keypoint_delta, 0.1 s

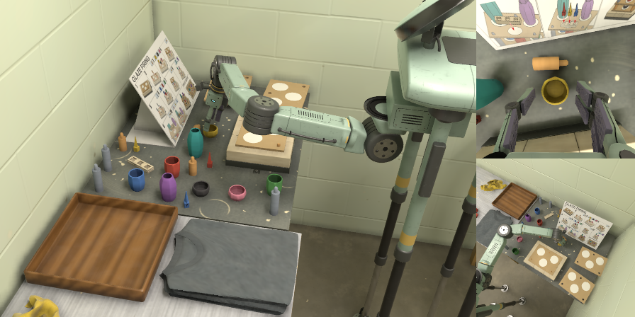R -68 1100 1738, -19 98 7, 34 0 94, 72. Base. Camera 1158, 2 59 81, 100 -3 0

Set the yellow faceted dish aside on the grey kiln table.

R499520500499501495502500504 B500500500
